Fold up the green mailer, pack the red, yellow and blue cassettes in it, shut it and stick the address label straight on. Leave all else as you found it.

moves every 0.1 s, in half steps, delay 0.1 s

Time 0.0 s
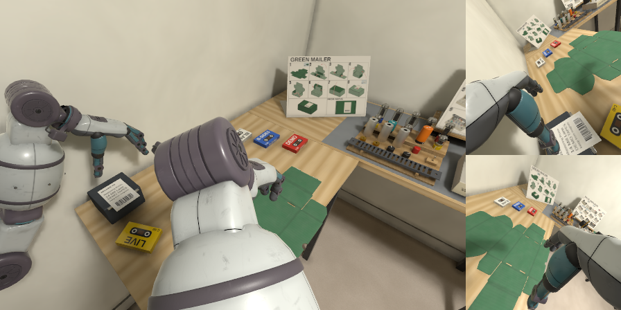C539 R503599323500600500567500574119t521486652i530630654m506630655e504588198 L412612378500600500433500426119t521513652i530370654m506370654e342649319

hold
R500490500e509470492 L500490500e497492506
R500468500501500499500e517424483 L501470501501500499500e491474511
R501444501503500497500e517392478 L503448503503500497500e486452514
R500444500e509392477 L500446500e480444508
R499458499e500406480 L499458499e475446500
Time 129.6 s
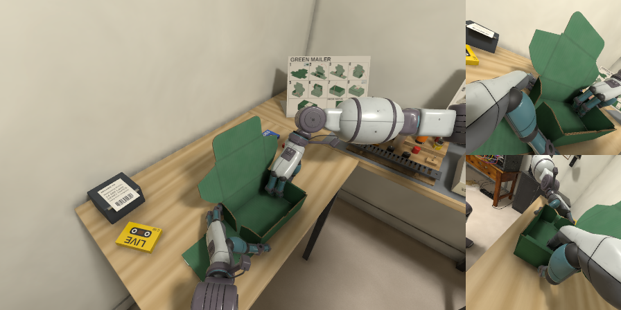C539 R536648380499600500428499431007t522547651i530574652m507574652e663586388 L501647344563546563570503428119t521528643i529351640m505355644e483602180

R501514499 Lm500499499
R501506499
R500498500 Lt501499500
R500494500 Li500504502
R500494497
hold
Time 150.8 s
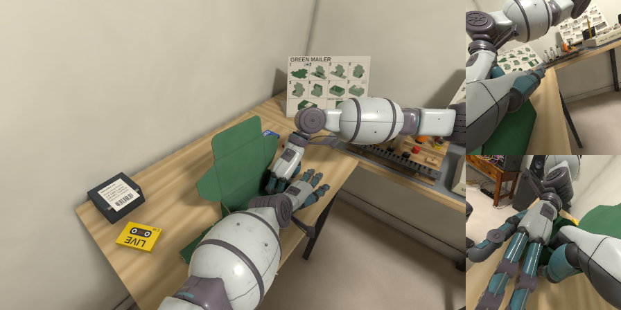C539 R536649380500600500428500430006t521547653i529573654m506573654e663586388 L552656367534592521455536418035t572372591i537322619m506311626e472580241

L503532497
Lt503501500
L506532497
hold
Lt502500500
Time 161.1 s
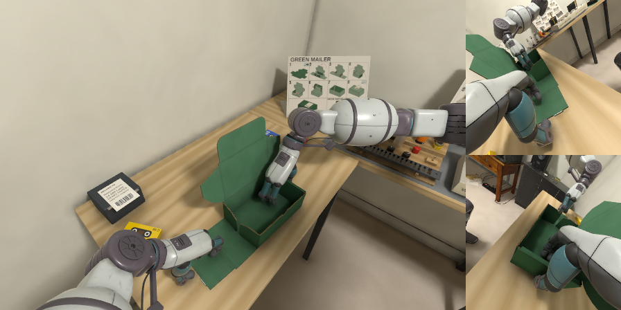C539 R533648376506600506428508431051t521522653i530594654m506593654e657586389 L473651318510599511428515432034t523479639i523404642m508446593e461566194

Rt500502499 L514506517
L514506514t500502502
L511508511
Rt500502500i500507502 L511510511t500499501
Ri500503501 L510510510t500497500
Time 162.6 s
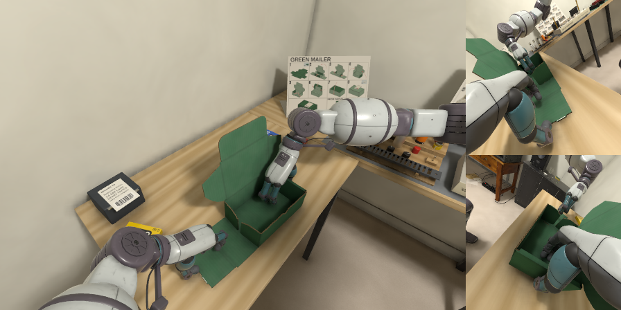C539 R533648376506600506428509431052t521519654i530589654m506592654e658586389 L476649321516598515429522433036t523481640i523404642m508446593e462569194

L501464504529502469500t499494497
L504458507529500469500
L508454511529500469500
L513448513529500469500e527552487
Ri500502500m500499500 L517442517529500469500e535566493
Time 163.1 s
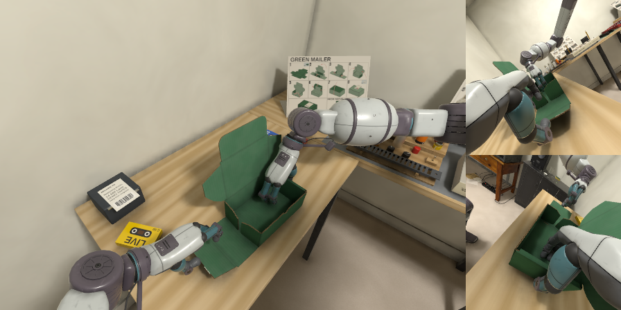C539 R533648376506600506428509431052t521518653i530589654m506592654e658586389 L477638322539584537438554442032t523477638i523404642m508446593e466577187

L514448517524500473500t500499501e535566499
Rt500509499 L508470511516500485500t501500502
Rt501510499i500501501 Lt501501502
Rt501512499i500500501m500499500 L500500503503500497500t500501502
Lt500501502
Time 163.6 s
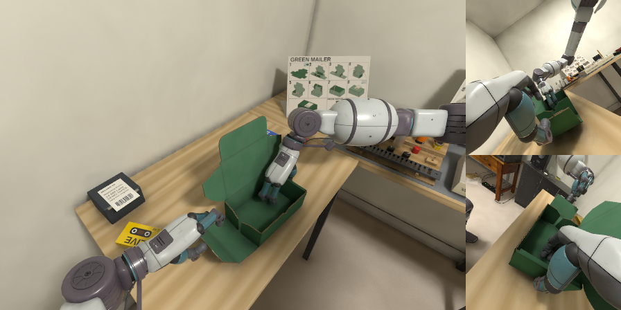C539 R533648376506600506428509431052t521518653i530589653m506592654e658586389 L481627325551570549448571452032t522477639i523404642m508446593e472588186

Lt499501501
Rt501511499 Lt500501501
Ri500501500 Lt500501500
Rt500510499 L506494509504500496500e508516503
Rt500509499 L518476521509500492500t501500500e523538509
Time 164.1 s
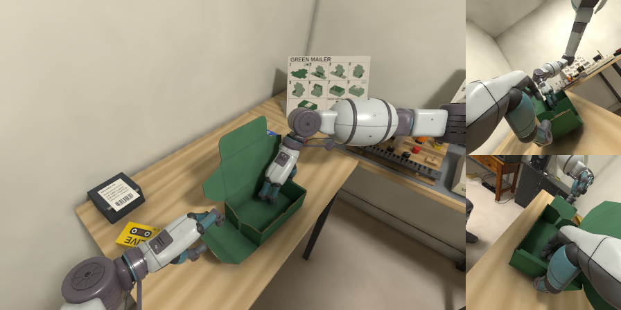C539 R533648376506600506428509431051t521519653i530589654m506591654e658586389 L481627325552570549449571452035t522480640i523404642m508446593e472588186

Ri500501501 L529464530511500486500e534556514
Rt501510499 L529460530513500485500t501500500e537558517
L535462536513500487500e535556521
L548456548e524538530
L560460558e511520534
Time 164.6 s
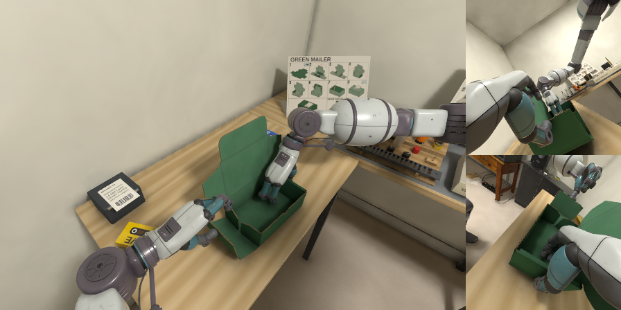C539 R533648376506600506428509431051t521518653i530589654m506591654e657586389 L488618332558561555456580459035t523480640i523404642m508446593e479600190

L562468563501498499500e504510538
L556486557e505512537
L546494547t501500499e507512533
L521498524500500500500t500500499
L486496489496500504500
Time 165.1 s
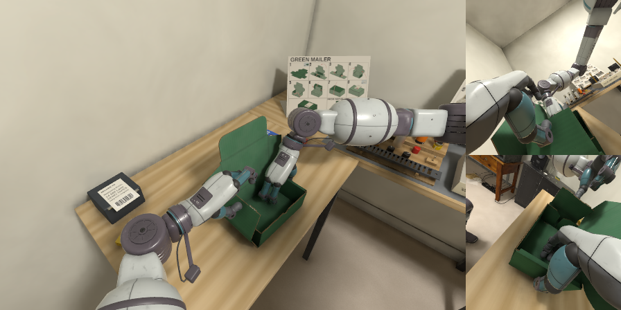C539 R533648376506600506428509431051t521519653i530589654m506591654e657586389 L503611346558559556457580459035t523480640i523404642m508446593e481603200

R500518500503500497500 L451494456490500510500
L431496439486500514500t500500501e466448449
L426504433483500517500e465440447
L423514430481500518500e469440449
L427516429481500518500e476446450
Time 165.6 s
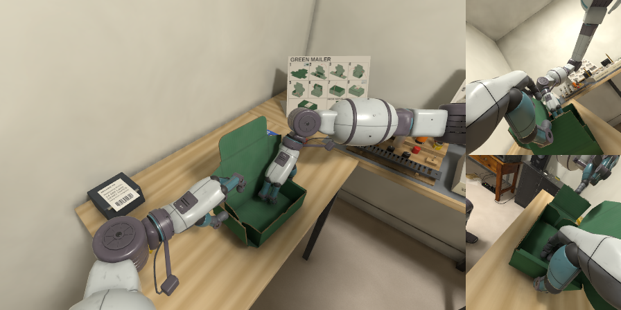C539 R533648376507600506428509431051t521519653i530589654m506591654e657586389 L492610335552570550449572452035t523480640i523404642m508446593e475594191

L434512427483500517500e481452449
L441510426486502514500e486456449
L443516427487502513500e492462452
L447528435489500511500e497470460
L455542446490500510500e500484469
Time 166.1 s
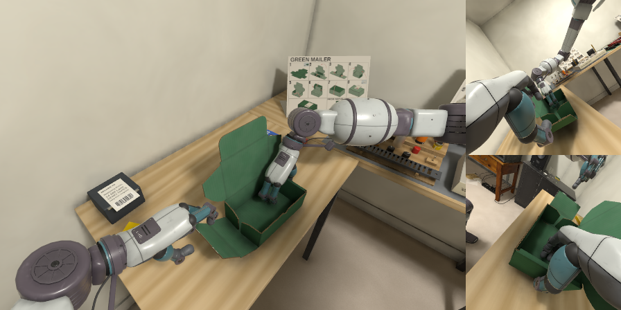C539 R533648376506600506428509431051t521519653i530589654m506591654e657586389 L475614315541582540440557444035t523480640i523404642m508446593e470582178

L468546459493500507500e503494480
Rt500509500 L478540472494502503500
L483522486497500503500
hold
hold
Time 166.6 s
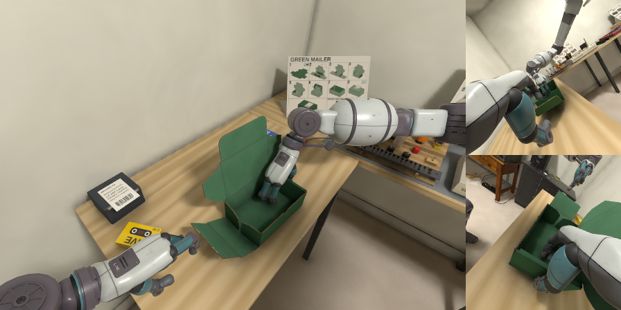C539 R533648376507600506428509431051t521519653i530589654m506591654e657586389 L466623305536586535437551441035t523480640i523404641m508446593e471580172

Rt500508499i500502500
L499502501
Ri500502501m500501500
Rt500509499
Rt501510499i500500501m499500500 L496504501
Rm500499500
hold
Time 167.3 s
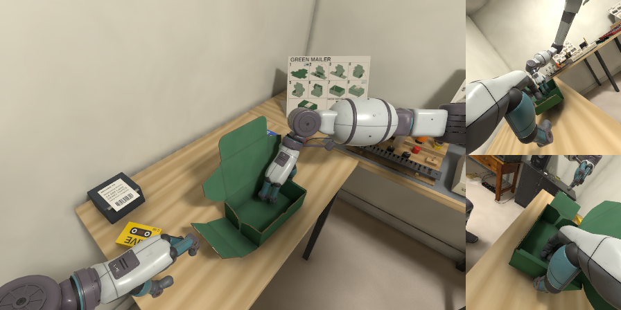C539 R533648376507600506428509431051t521519653i530589654m506592654e657586389 L466623304536587535437550441035t523480640i523404642m508446593e471580172

hold
Lt500500501i500499501m500500501
Lt501506506i500492507m500499512
Lt501517512i502480513m498491536
Lt497526512i504473511m497458556
Lt494526506i506479505m497435548
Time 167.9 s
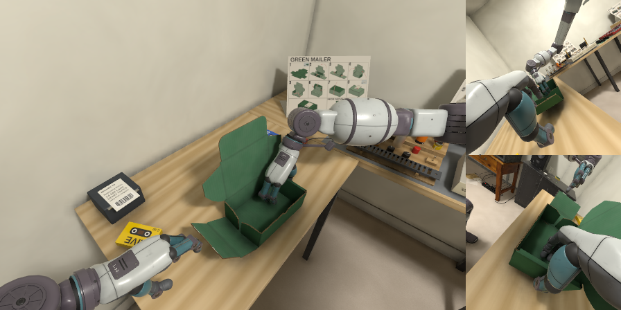C539 R533648376507600506428509431051t521519653i530589654m506591654e657586389 L466623304536587535437550441055t524491649i524388652m508443617e471580172

Lt498517500i505491500m499441525
Li503495499
Lm501482499
hold
Lt500501500m500493500
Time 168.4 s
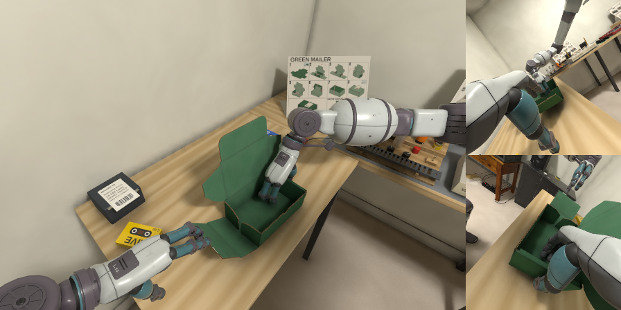C539 R533648376507600506428509431051t521519653i530589654m506591654e657586389 L466623304536587535437550441119t522513652i530371654m506374654e471580172

Rt500509499i500501500m500501500
L491506506t500491501i500506501m500506500
Ri500501501 L477516511t500487501i500510501m500510500
L472524511500502497500i500512501m500512500
Rt501510499i500500501 L479526504501502496500t500491500i500511500m500511500
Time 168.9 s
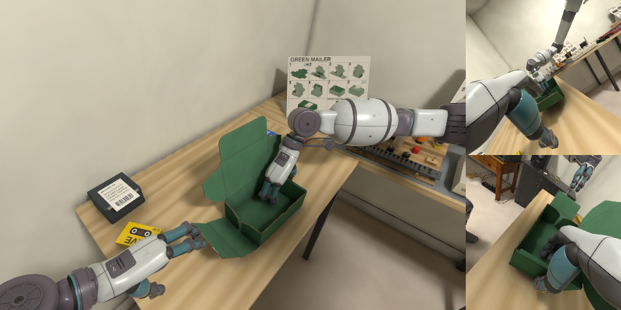C539 R533649376507600506428509432051t521519653i530589653m506591654e657586389 L463625306536586535437550441105t522504653i529378655m506377654e471581174

L486526497503500497500t500492500i500510500m500511500
L492526494t500490500i500511500m500511500
L497524500501500499500t500489500i500511500m500511500
L504524507t500488500i500511500m500511500
L508526511501500499500t500488500i500511500m500511500e503508506
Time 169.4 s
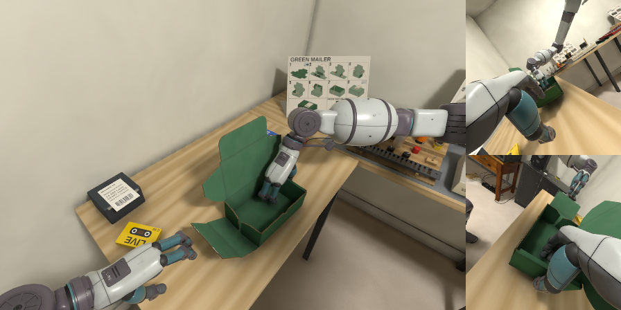C539 R533648376507600506428509431051t521519653i530589654m506591654e657586389 L461631305539585537438553442074t522490653i529396655m506394654e472584177

L510524513501498499500t500489500i500511500m500511500
L513522516503498497500t500490500i500511500m500512500
L518520519503500497500t500491500i500511500m500512500
L528508529504500496500t500491500i500505500m500510500
L542490543504500493500t500492500i500506500m500504500
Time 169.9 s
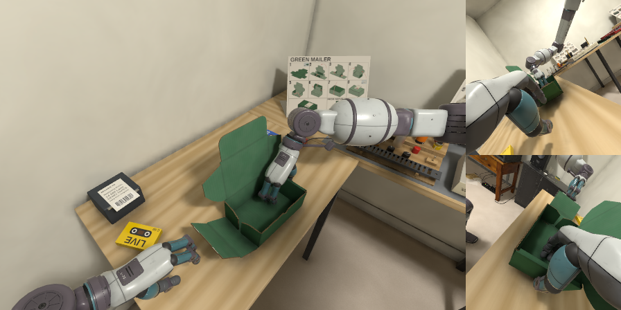C539 R533648376507600506428509431051t521519653i530589654m506591654e657586389 L465636309540583539439555443041t522474653i529412655m506412654e473588179

L549474550504500493500t500501500i500503500e501508518
L548460548t500494498i500509498m500503499e494498517
L545454546t499500500i500501500m500501500e491494514
L548458546t500499500i500501500e493496518
L549464550t501493499i500504499m500502499e496500524
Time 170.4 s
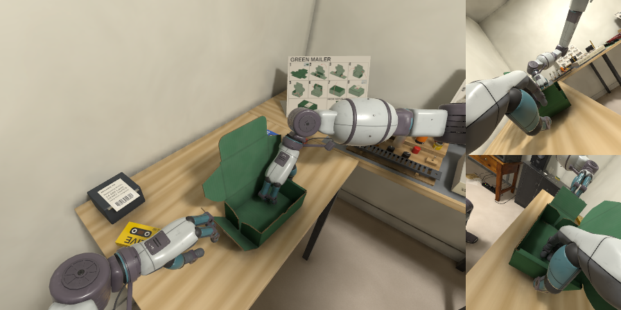C539 R533648376507600506428509431051t521519653i530589654m506591654e657586389 L478628321543581540441559444030t521468652i529419654m506417654e473589184

L551472551t501485497i500510498m500505499e497502528
L552480553t501486497i500508498e498506533
L552486553t499505502i501494502m500497502e498508535
L548494548500500500500t499510503m500494502
L539502540499500501500i500492502m500493502
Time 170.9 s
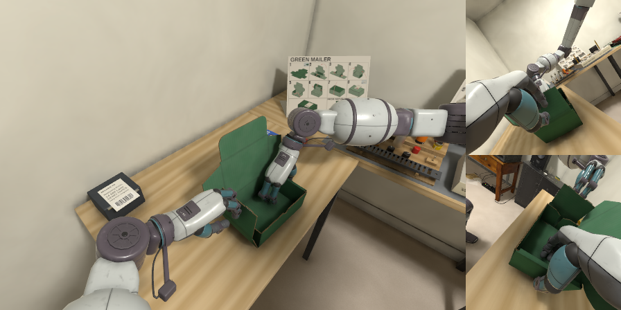C539 R533648376507600506428509431051t521519653i530589654m506591654e657586389 L492621334543581540441559444019t522460652i530422654m506420654e472590191

L528506529
L521514521
L511524514
L500530506504500496500i500499500m500501500
L493530501506500494500
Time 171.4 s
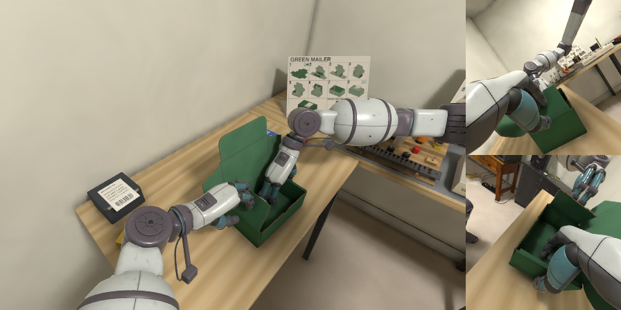C539 R533648376507600506428509431051t521519653i530589654m506591654e657586389 L498624340542581540441558444030t521467653i529418655m506415655e473593197

L493530501507500493500m500502499e514522500
L497528508506500494500
L504528513
L507526516499500501500i501500499
L506526517494498506500
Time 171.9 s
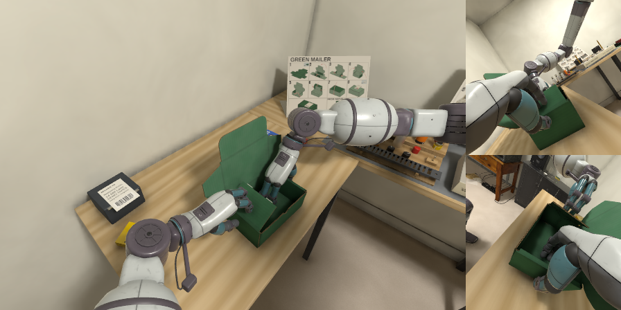C539 R533648376507600506428509431051t521519653i530589654m506591654e657586389 L498630341546577543443563447030t521467653i530416655m506417654e477598198

L506526517489498511500i500501500
L504524516481500518500
L506522514479500524500m500500501
L504522516476500527500e466446531
L506526514471500528500
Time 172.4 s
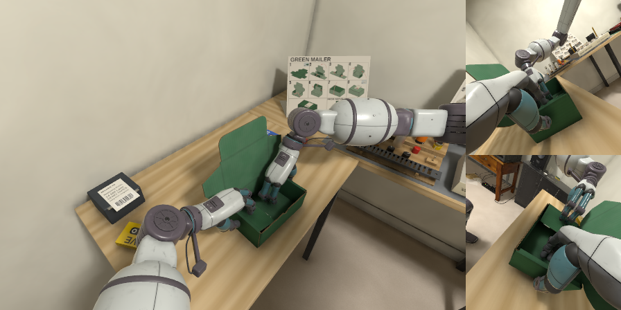C539 R533648376507600506428509431051t521519653i530589654m506591654e657586389 L500636345534588533436547440030t521467653i530417655m506416654e474594203

L501528513471500528500
L504530510471500528500
L504528510474500528500
L504522510476500527500
L503520509477500525500
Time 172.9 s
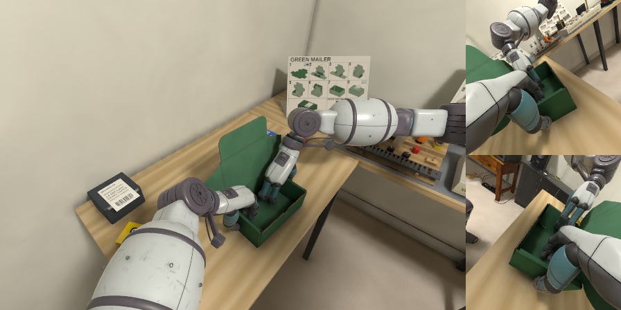C539 R533648376507600506428509431051t521519653i530589654m506591654e657586389 L500643346510599510428514432031t521467653i530416655m506416655e467582214

L501514507484500518500
L500508503491500508500m499501500
Li500502500
hold
hold
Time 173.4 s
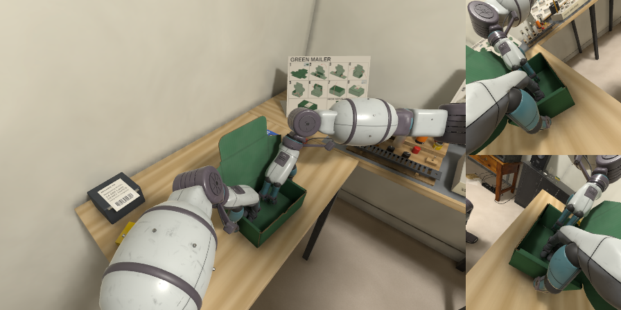C539 R533648376507600506428509431051t521519653i530589654m506591654e657586389 L500645347500600500427500431030t521467653i530417655m505417655e466577222

Rt500509500i500501501 Lt500499500i500503499m501502500
L496502501t500496500i500502500m501501500
L494502500t500495500i500501500
L493502499t500499500m500501500
Rt500508499 L492502497t500492498i500507498m500505498
Ri500502500 Lt501484495i500514496m500508497
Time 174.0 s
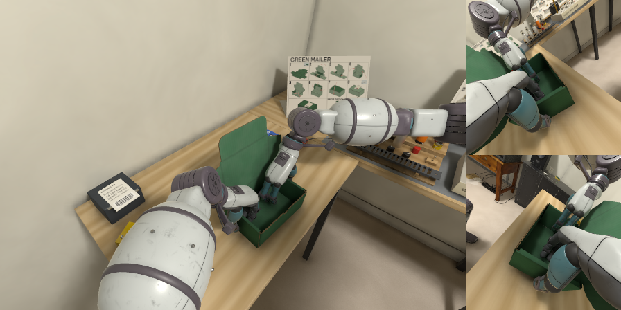C539 R533648376507600506428509431051t521519654i530589654m506591654e657586389 L499645346500600500427500431027t522465654i530417655m506417655e466577221

Rt500507499 L494502497t502477492i500517494m500510496e494492497
L494502497t502479493i499515495
Rt500508499 L494500497i499516495m500509497
Rt501510499i500500501 Li499514496
Rm500499500
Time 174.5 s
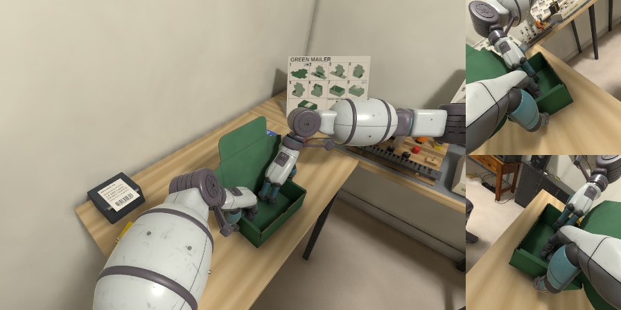C539 R533649376507600506428509431051t521519653i530590653m506591654e657586389 L498646345500600500427500431013t521457651i529424653m506423653e465576220

Rt501511499 Lt502483494
L500498503t503483494i500510497
Rt500510499 Lm501503500
Rm500501500 Lt502483495
Rt500509500 Lt502483495m500503500
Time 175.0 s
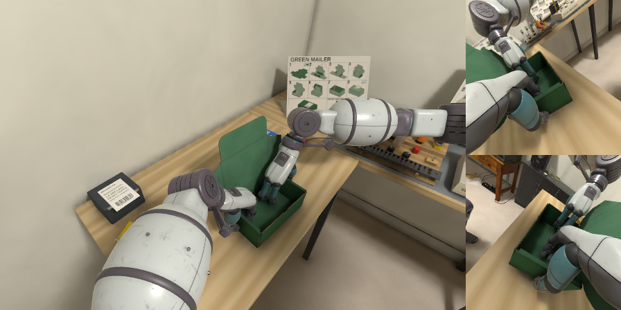C539 R533648376507600506428509431051t521519653i530589653m506591654e657586389 L498646345500600500427500431006t521455651i529428652m506427652e465576220

Lt502482494i500510497m500503499
Ri500501501 Lt502482494m500504499
Rt500508499 Li500510497m500505498
Lt502481494
Ri500502501 Lt502480493i500510497
L503500506
L503510506m500505498
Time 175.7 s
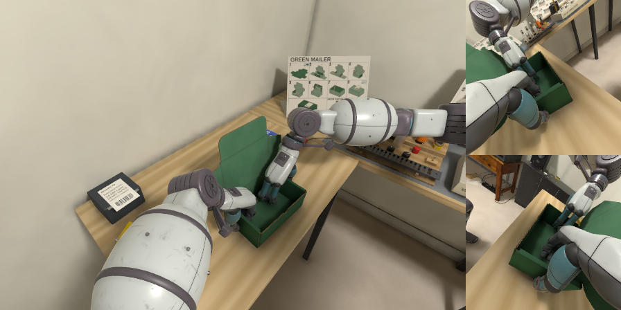C539 R533648376507600506428509431051t521519653i530589654m506591654e657586389 L498646345500600500428500431004t522454652i530430653m506429653e465576220

L503520506
L503528503
R500518500 L501534504i499511496
L501538504
L501540504
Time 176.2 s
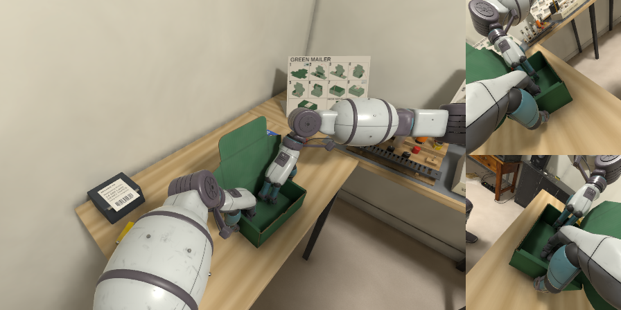C539 R533648376506600506428509432051t521519653i530589654m506591654e657586389 L498647345500600501428500431003t522454652i530430653m506430652e465577220

hold
hold
hold
Rt501505500i500505501m500503501 Lt501490497i500505498m500502500
Rt501495501i500514502m500512502 Lt500499500i500501500m500501500
Rt501484500i500521501m500520501 Lt500501500i500499500m500499500
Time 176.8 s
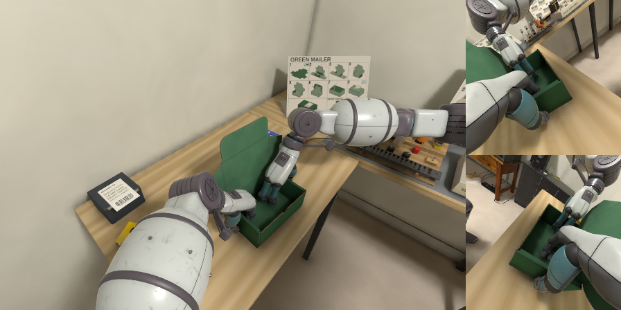C539 R533648376506600506428509432052t521518653i530589654m506593654e657586389 L498648345500600501428500431004t521455652i529431652m506430652e466578220

Rt501482500i500527501m500518501
Rt500484499i500530500m500518501 Lt500498499i500496501m500498500
Ri501532498m499520500 Lt500499499i500495501m500498500
Ri501530497m499519499 Lt500502499i500490502m500494500
Rt500499500i501527496m499516499 Lt500509500i500482503m500489501
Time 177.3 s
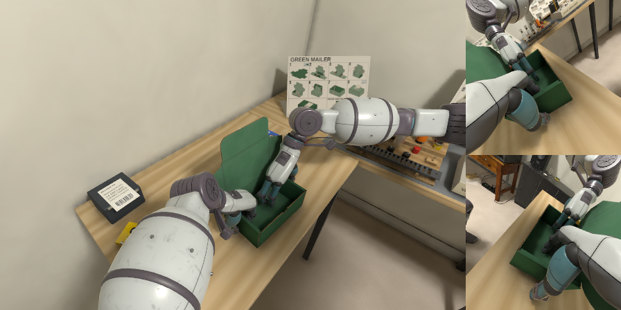C539 R533648377506600506428508431094t521498653i530612655m506614654e658586389 L498649346500600500427500431008t521459652i529432651m506429652e466578221

Ri500515496m499515499 Lt500515501i500476504m500485502
Ri500494501m499516500 L500520500t500521502i500471504m500482503
Ri500487503m499516501 Lt501524501i500466504m500478503
Ri500487503m499515501 Lt501524500i501461502m501476502
Ri500492502m499514502 Lt501519499i501459499m501477501
